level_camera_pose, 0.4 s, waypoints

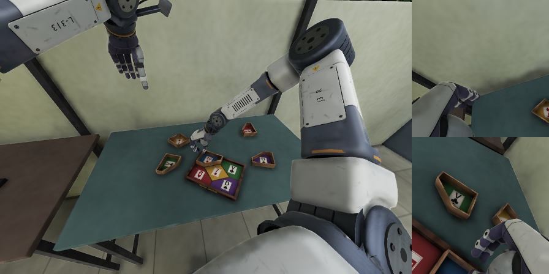R -27 502 468, 8 100 -5, -92 10 37, 16, tips 15 31 124, 24 63 125, 6 62 125, -10 41 60, -22 40 54. L -210 153 452, 0 100 0, 54 0 -84, 96, tips 15 12 123, 21 -106 124, 4 -106 125, -13 -107 122, -28 -104 102. Base. Camera 563, 0 66 75, 100 0 0
R493626367508600495408510537016t500500500i500500500m500500500r500500500l500500500 L448538363500600500554500416096t500500500i500500500m500500500r500500500l500500500 B500500500

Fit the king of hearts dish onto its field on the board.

R496616369508599494408510537016i500501500r500499504l500499504
